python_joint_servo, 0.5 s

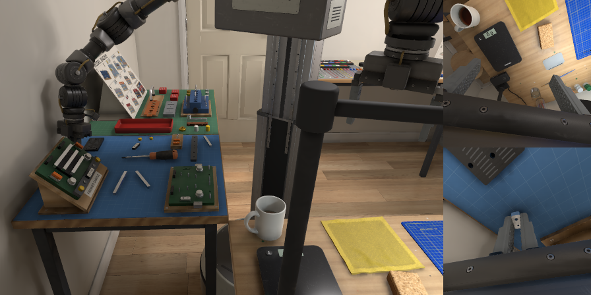R joints 38 52 -68 57 -43 -8 67, 492 -528 22, 21 6 -97, -27 96 0, 12. L joints -42 132 17 127 -46 6 152, 399 412 363, 0 0 -100, 0 100 0, 110. Torso joints 926. Camera 998 479 590, -72 -51 -47, -59 81 2
right.servo_j([0.664, 0.901, -1.183, 0.996, -0.757, -0.146, 1.176])
right.gripper.move(0.012)
left.servo_j([-0.738, 2.312, 0.300, 2.214, -0.811, 0.112, 2.648])
left.gripper.move(0.110)
torso.move(0.926)

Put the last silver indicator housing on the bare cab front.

right.servo_j([0.679, 1.008, -1.235, 1.451, -0.852, -0.257, 1.011])
right.gripper.move(0.000)
left.servo_j([-0.740, 2.313, 0.300, 2.211, -0.810, 0.113, 2.647])
